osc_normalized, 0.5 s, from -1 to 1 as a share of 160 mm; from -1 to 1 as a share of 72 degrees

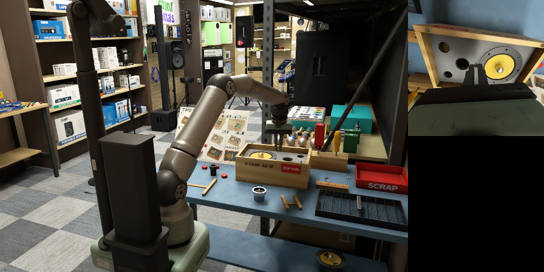R 643 -218 165, 10 3 -99, -24 97 0, 8. Base. Camera -688 -463 655, 86 40 -31, 40 -91 -4

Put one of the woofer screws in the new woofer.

[0.184, 0.112, -0.155, -0.004, -0.001, 0.074, 0.89, 0.000, 0.000, 0.000]
